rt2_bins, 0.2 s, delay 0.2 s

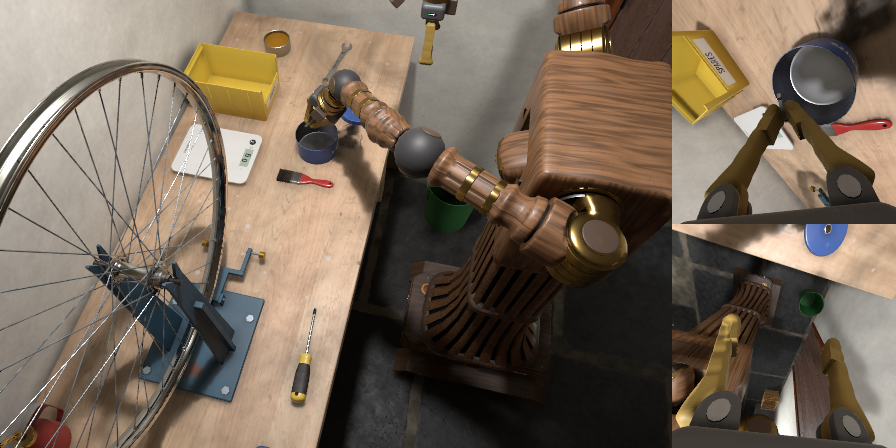R 366 -228 1224, -3 0 -100, 0 -100 0, 100. L 630 -137 998, 48 -17 -86, -81 29 -51, 4. Camera 339 690 1998, 14 -47 -87, -97 -24 -3

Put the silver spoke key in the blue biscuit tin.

0 128 128 128 128 128 128 0 128 128 128 128 129 127 255
